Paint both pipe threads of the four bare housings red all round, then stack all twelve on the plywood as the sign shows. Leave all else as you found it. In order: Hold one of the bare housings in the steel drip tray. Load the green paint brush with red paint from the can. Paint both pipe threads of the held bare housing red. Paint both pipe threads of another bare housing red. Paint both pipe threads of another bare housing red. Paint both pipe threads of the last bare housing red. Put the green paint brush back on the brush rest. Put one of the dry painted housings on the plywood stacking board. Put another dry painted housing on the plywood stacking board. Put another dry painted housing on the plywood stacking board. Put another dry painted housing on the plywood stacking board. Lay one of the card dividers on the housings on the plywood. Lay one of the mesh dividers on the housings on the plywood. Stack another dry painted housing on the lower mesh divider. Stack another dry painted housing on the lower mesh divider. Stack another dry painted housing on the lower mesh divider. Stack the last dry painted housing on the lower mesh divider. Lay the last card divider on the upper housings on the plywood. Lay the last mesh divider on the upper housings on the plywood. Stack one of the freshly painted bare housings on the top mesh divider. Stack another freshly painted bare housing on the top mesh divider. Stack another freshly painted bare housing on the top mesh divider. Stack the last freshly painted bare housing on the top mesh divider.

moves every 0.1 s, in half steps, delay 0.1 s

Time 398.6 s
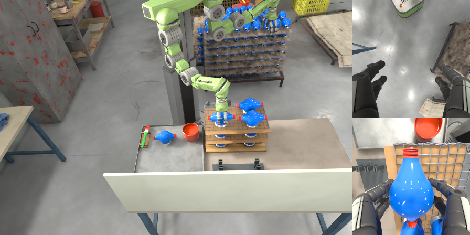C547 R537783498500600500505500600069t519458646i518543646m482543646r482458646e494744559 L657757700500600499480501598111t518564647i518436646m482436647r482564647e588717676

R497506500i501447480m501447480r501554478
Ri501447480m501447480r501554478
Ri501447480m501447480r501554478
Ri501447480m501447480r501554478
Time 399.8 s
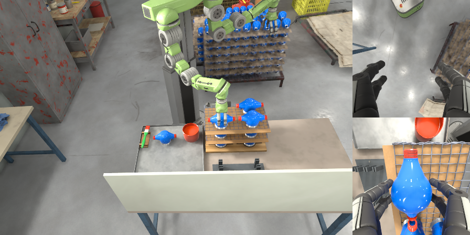C547 R537781498500600499505501600076t519455647i518546647m482546647r482454647e494741559 L657757700500600499480501598111t518564647i518436646m482436647r482564647e588717676

R484458499500512500500t500485500i500515500m500515500r500485500
R477464503498522501500t500486500i500514500m500514500r500486500
R471464502496530501500
R466470501496536501500i500504499
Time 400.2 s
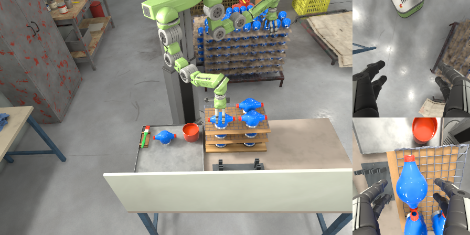C547 R534773499500600498516502599107t519438647i518562647m482562647r482439647e493736560 L657757700500600499480501598111t518564647i518436646m482436647r482564647e588718676

R461476502497538500500
R460484503498538501500
R458488501497538502500
R456494501497538502500
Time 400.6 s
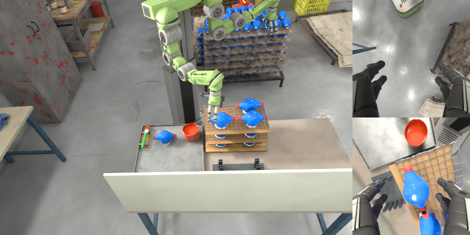C547 R526768499498600496542505590112t519436647i518564646m482564647r482437647e489735562 L657757700500600499480501598111t518564647i518436646m482436647r482564647e588718676

R456498501497538502500
R455502504498538504500
R455502504498540504500
R454506502497540502500
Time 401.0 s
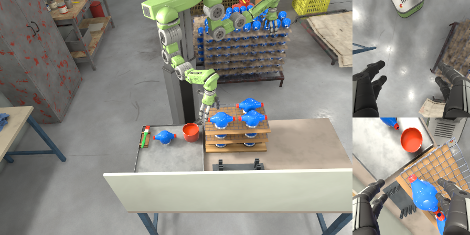C547 R518768499495600494566508575112t519436647i518564646m482564647r482437647e485735565 L657757700500600499480501598111t518564647i518436646m482436647r482564647e588718676

R454508502497538502500
R454510502498538504500
R454510502498538504500
R453512501498538504500
